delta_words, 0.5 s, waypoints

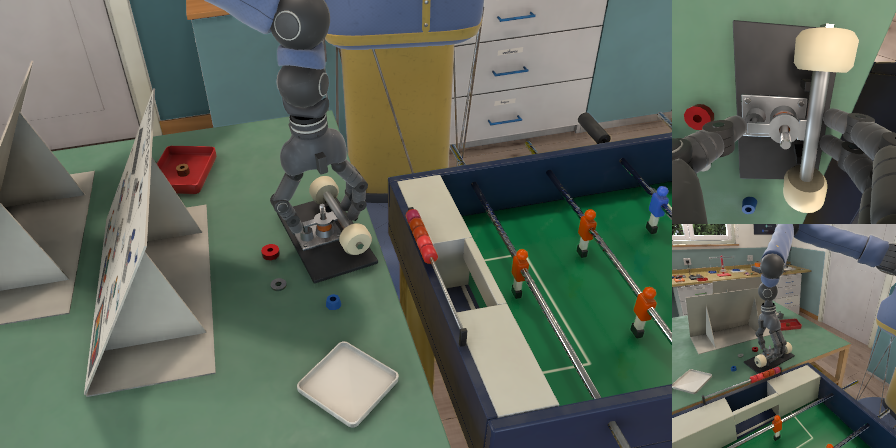R -72 762 949, 4 100 1, 93 -4 37, 79, tips 0 -51 176, 15 50 178, -15 51 178. Base. Camera 1576, -4 64 77, 100 6 0

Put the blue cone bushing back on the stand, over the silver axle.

R up 60 cw 1 open 11t500494500i500506500m500505500 B500501500
